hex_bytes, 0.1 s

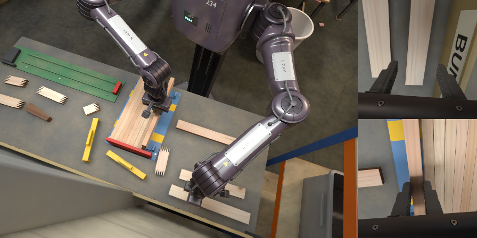R -42 806 367, 0 100 1, -94 0 33, 18. L 108 827 23, -3 99 -11, -31 -11 -94, 59. Base. Camera 933, 6 92 38, 100 -6 0

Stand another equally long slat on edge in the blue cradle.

7FC80480D800800800FF281C7FA80E80080080075F800800800
